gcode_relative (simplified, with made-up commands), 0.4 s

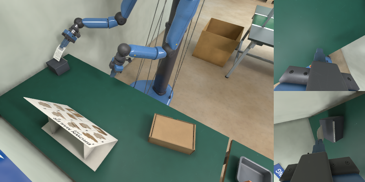R 714 -314 168, 81 30 -50, -47 -17 -87, 0. L 510 103 125, 32 -19 -93, -19 -97 13, 0. Base. Camera 786 772 841, -37 -51 -78, -84 54 5

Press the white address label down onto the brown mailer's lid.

T1 G91 G1 X-3.7 Y10.8 Z1.7 A0.0 B0.0 C0.5 S0.1
T2 G91 G1 X1.7 Y11.0 Z2.3 A-0.3 B0.5 C2.3 S0.0
